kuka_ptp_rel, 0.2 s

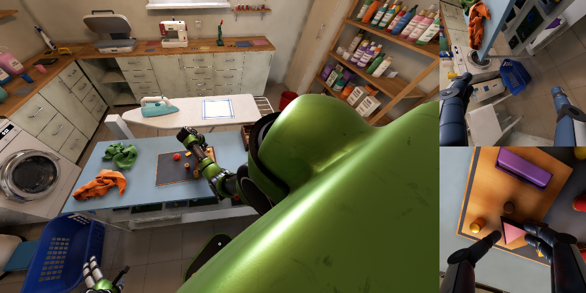R joints 12 20 77 -40 -93 -98, 570 -400 43, 1 0 -100, 14 99 0, 37, tips 0 -28 145, 12 27 146, -12 27 147. L joints 6 -30 142 0 -105 0, 368 251 142, 72 8 -69, -69 -7 -72, 126, tips 0 75 145, 12 -74 147, -12 -74 147. Torso joints 657. Base. Head -48 52. Camera 83 -56 855, 41 -46 -79, -74 -67 0

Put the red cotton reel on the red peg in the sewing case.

R: PTP_REL {A1 -1.23, A2 -0.23, A3 5.16, A4 -0.43, A5 -4.27, A6 -2.69}
R: GRIP(39.4)
